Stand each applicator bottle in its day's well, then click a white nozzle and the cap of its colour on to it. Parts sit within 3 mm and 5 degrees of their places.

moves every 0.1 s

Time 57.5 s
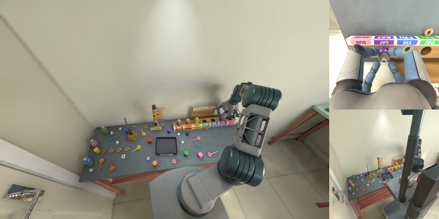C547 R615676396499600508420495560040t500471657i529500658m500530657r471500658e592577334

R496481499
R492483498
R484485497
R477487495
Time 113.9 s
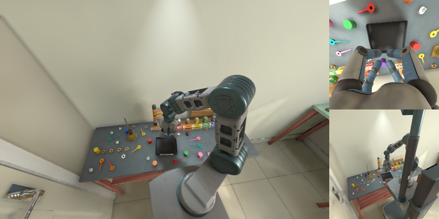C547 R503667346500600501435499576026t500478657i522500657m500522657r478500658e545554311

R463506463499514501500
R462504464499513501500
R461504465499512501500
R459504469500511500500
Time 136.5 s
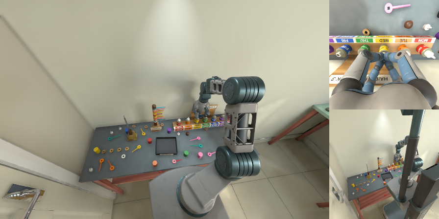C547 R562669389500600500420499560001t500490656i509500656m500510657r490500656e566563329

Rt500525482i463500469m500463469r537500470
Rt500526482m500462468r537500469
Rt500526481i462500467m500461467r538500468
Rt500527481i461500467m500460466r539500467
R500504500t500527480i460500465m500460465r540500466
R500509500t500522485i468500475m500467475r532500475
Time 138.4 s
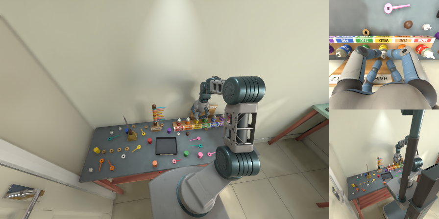C547 R561668389500600500420499560026t500477657i522500657m500522658r478500657e565563329

R487485493
R479486490
R470485485
R463485481
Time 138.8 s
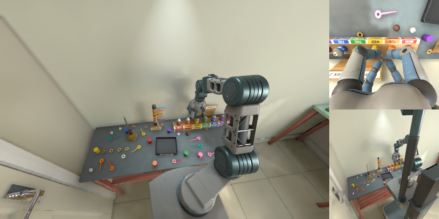C547 R551662383500600501420499560025t500478657i522500657m500522658r478500657e562559323

R457488477
R453492476499499500500
R451495476
R451498475
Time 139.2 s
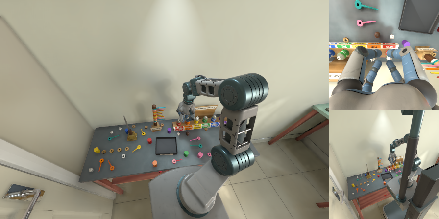C547 R531659373500600500420500560025t500478657i522500657m500522658r478500657e556555317

R451500475500499500500
R451501475
R451502476
R451502476499499501500e484503499
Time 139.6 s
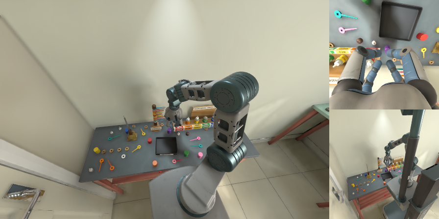C547 R510659362501600501419500559025t500478657i522500657m500522658r478500657e548554315

R452503475
R452504475
R450504476500499500500
R450505476
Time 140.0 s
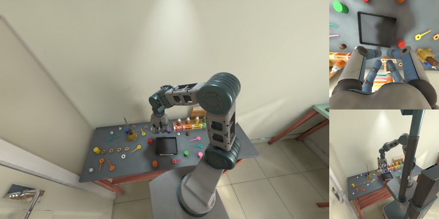C547 R489661352501600500419501558025t500478657i522500657m500522658r478500657e539555316

R452505476
R451505477
R450505479
R449505481
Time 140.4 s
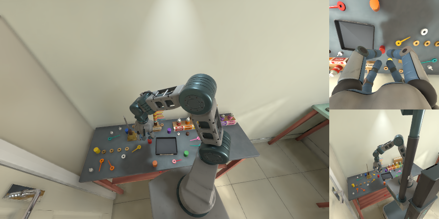C547 R468663342501600500419501558025t500478657i522500657m500522658r478500657e525558317

R449505483
R448504486
R447504490500500501500
R446504494
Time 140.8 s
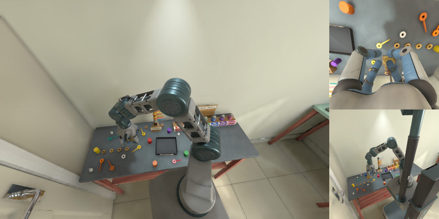C547 R445665337501600500419501558025t500478657i522500657m500522658r478500657e507562319

R446504500500501501500e458521506
R447504507
R450503517
R453502525
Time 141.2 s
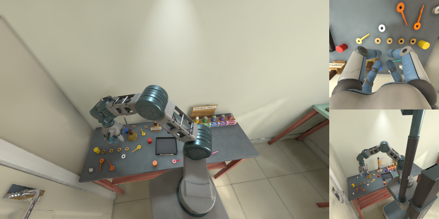C547 R423666341501600500419501559025t500478657i522500657m500522658r478500657e489571323

R458502533500501501500
R462503539
R464506541501501501500
R465511539
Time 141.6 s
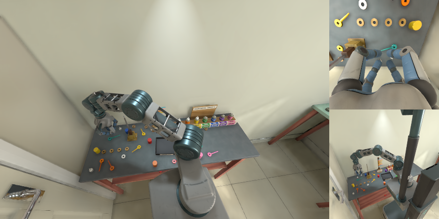C547 R406668357500600499420501560025t500478657i522500657m500522658r478500657e473582330

R470518534
R476525528
R485527519
R492525510
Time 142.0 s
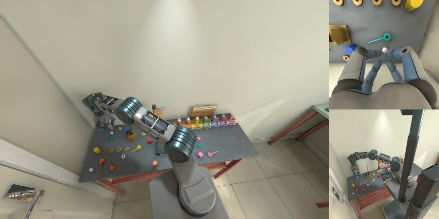C547 R398679367500600499420501560025t500478657i522500657m500522658r478500657e461596335

R497518504
R499512501
hold
R501502500
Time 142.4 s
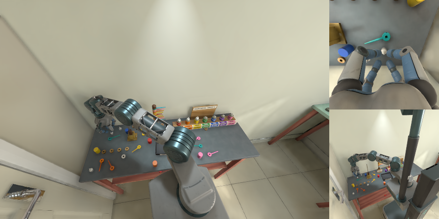C547 R397683368500600500420500560025t500478657i522500657m500522658r478500657e459599336

hold
hold
hold
R500508499e500508501
R501515499
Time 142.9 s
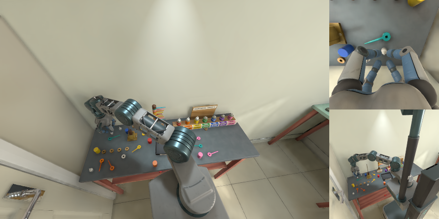C547 R397684368500600500420500560025t500478657i522500657m500522658r478500657e459600336

R501517500
R500514500t500505500i495500500m500495500r505500500
R500510499
R500506500t500505500i495500500m500494500r505500500
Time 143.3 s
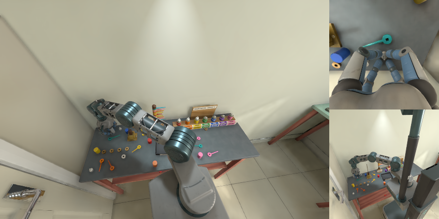C547 R397691368500600500420500560019t500481657i519500657m500519658r481500657e459604336

Rt500505500i495500500m500494500r505500500
R500500500t500505500i495500500m500494500r505500500
Rt500505500i495500500m500494500r505500500
Rt500505500i495500500m500494500r505500500
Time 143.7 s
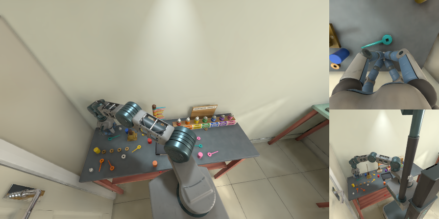C547 R397691368500600500420500560007t500487658i514500658m500513658r486500658e458604336

Rt500500499i495500500m500499499r505500500
Ri499500500r506500500
Rt500507497i491500495m500488494r509500495
Rm500488495
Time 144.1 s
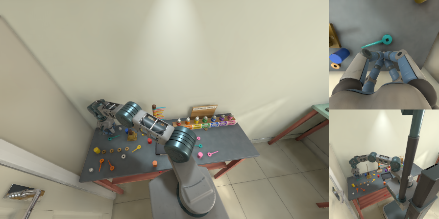C547 R397691368500600500420500560005t500488657i513500658m500511657r489500659e458604336

Ri490500495
R500497500t500507497i490500495m500490495r509500495
R500492500i489500494m500488494r510500495
R500482500t500508496i487500493m500487493r511500494
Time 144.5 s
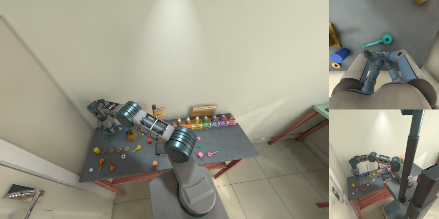C547 R397690368500600500420500560002t500489657i512500658m500510658r490500657e459603336

R502474499t500509495i486500492m500485492
R505464495t500510495i485500492m500484491r512500493
R508458491t500510494i484500491m500483490r513500492
R516457483t500511494m500482490r514500492
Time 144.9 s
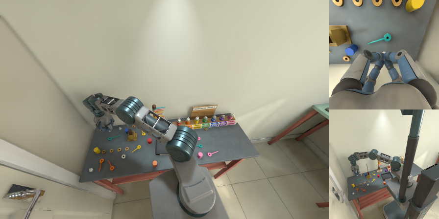C547 R399675366499600500420499560002t500490657i511500658m500510658r490500657e463594335

R524462475t500512494i482500490m500481489r515500491
R531472467t500513493i481500488m500479487r516500490e535467485
R535483462499500499500i480500488m500478487r517500490
R538494460t500514492i479500487m500477486r518500489
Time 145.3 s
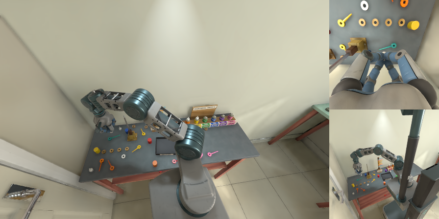C547 R411663353499600501420499560001t500490657i511500658m500510658r491500657e477579328

R540500461t500515491i478500486m500476485r519500488
R544504466t500516491i477500486m500475484r520500488
R548504472t500517490i476500485m500474483r521500487
R552503480t500517489i475500484m500473482r522500486
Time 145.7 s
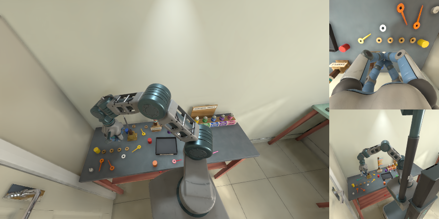C547 R430664338500600500420499560001t500490657i511500657m500510658r491500657e493568321

R554502488t500518489i474500483m500472481r522500485
R555501496t500519488i473500482m500471479r523500484
R555500502i473500481m500470479r524500484
R555499506t500520487i472500480m500469477r525500483
